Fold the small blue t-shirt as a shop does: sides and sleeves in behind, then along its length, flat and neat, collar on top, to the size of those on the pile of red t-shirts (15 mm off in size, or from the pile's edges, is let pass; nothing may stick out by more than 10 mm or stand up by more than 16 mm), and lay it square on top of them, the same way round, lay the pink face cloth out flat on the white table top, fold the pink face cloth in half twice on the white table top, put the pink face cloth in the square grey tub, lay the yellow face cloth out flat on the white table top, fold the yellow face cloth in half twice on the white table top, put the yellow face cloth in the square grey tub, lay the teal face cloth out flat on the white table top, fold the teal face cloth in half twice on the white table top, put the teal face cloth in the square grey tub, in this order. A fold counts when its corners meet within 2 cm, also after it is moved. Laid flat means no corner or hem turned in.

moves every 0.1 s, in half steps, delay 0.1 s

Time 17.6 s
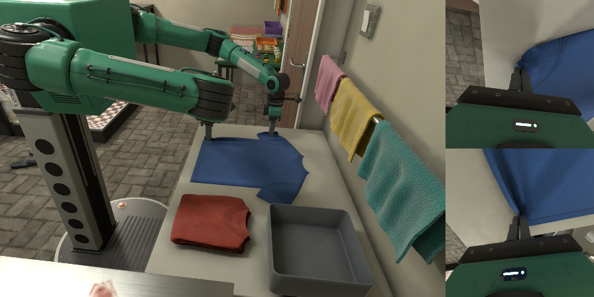C534 R490643478499600494489494401004e494563393 L555643491500600495489495401003e494567562

R498488496506500498500 L498468492506500500500
R498488496508500498500 L498466490506500500500
R498490494508500500500 L497466486508500500500
R498488494508500500500 L497466484508500500500
R498488492508500500500 L497464478508500498500
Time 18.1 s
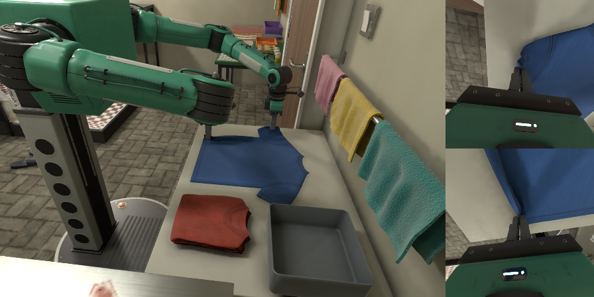C534 R490640478500600501490501401004e494562388 L555635489500600501489501401003e496562560

R498488492508500500500 L495464476508500498500
R498488492508500500500 L493466472510500500500
R498488490510500498500 L495466470510500500500
R497488488510500498500 L494468464510500500500
R497488486510500500500 L494470462508500500500
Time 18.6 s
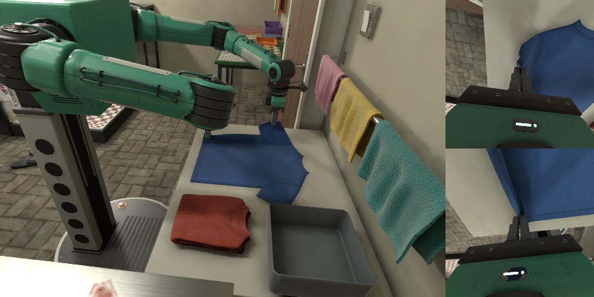C534 R490638476501600508490508401004e494561382 L554626482501600509489509401003e500558554

R495490486510500500500 L494472456508500500500e520482453
R495492484510500500500 L494474454510500498500
R495492484510500500500 L492478450512500497500
R497492482510500500500 L492482450510500500500
R497494482510500498500 L492488448510500500500
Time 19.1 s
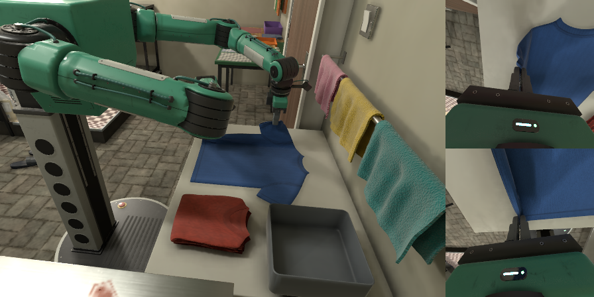C534 R489635472501599517490517402004e493562373 L553620471502598517489517402003e504554542

R497496482510502498500 L494490446510500498500
R495498484510500500500 L494494446510500498500
R495498484510500500500 L492498448510500500500
R497500484510500500500 L492504448510500500500e507500432
R497500484512500499500 L494508448510500498500e505502430
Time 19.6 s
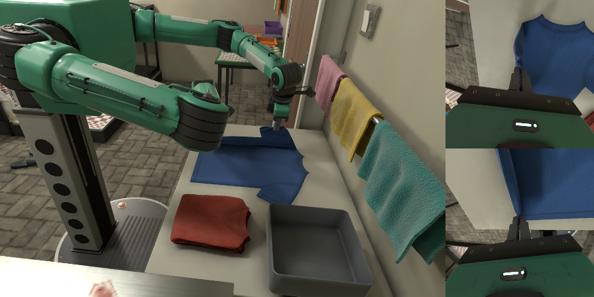C534 R489635468503597526490526404004e490563364 L551619457502596526489526404003e508553527

R495502484510500498500 L494512452510500498500e503506430
R495502486510500498500 L492516456510500498500e499512436
R495504488510500500500 L492518458508500498500e499512434
R497504488510500500500 L494520460508500500500
R497506488510500500500 L494524466508500500500
